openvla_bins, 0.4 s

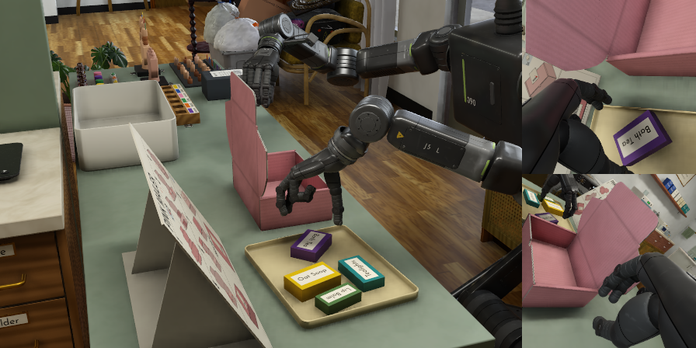R 8 -177 1606, -8 100 3, -27 1 -96, 25, tips 15 27 124, 24 66 126, 6 67 125, -10 40 67, -21 39 59. L 95 73 1234, -5 96 26, 88 16 -44, 90, tips 15 6 124, 24 -99 125, 7 -100 126, -10 -40 66, -22 -39 60. Base. Camera 636, -3 -92 -39

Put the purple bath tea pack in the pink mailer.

128 128 128 128 128 128 67 128 128 128 128 128 128 128 128 128 128 128 128 128 128 128 128 137 132 128 128 128 190 128 118 128 128 137 128 128 137 128 128 128 128 128 128 128 128 128 128
